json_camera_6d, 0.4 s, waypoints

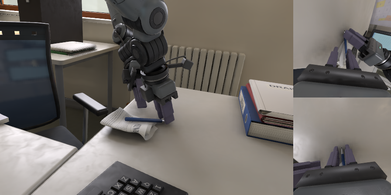R 54 52 622, 24 81 54, 48 39 -79, 22. L -11 9 660, 22 80 -55, 22 -59 -77, 28. Base. Camera 291, 7 -93 -36
{"right": {"position": [0.054, 0.052, 0.622], "rotation": [0.848, -0.442, 0.293, 0.475, 0.386, -0.790], "gripper": 0.022}, "left": {"position": [-0.011, 0.009, 0.660], "rotation": [0.950, -0.043, 0.308, 0.223, -0.594, -0.773], "gripper": 0.028}, "base": [0.000, 0.000, 0.000]}

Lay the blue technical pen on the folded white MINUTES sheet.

{"right": {"position": [0.055, 0.053, 0.623], "rotation": [0.846, -0.443, 0.296, 0.476, 0.378, -0.794], "gripper": 0.022}, "left": {"position": [-0.011, 0.009, 0.660], "rotation": [0.950, -0.043, 0.308, 0.223, -0.594, -0.773], "gripper": 0.028}, "base": [0.000, 0.000, 0.000]}
